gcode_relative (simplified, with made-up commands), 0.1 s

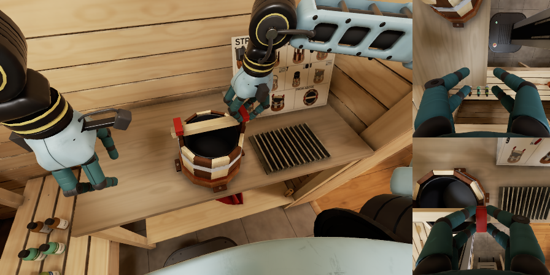R 407 -197 1032, 9 0 -100, 0 -100 0, 13, tips 19 -14 130, 19 15 130, -19 15 130, -19 -14 130. L 307 128 1071, 0 0 -100, -100 0 0, 39, tips 18 28 131, 19 -27 131, -19 -28 131, -19 27 131. Base. Head -15 54. Camera 123 -20 1364, 56 -15 -81, -26 -96 0

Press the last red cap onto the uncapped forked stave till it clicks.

T1 G91 G1 X-0.2 Y0.1 Z-1.1 A0.0 B0.0 C0.0 S8.3
T1 M100 (thumb) 0.0 -19.9 9.0
T1 M100 (index) 0.0 29.4 15.3
T1 M100 (middle) 0.0 30.7 16.7
T1 M100 (ring) 0.0 -30.0 15.7
T2 G91 G1 X0.0 Y0.0 Z0.0 A0.0 B0.0 C0.0 S39.1
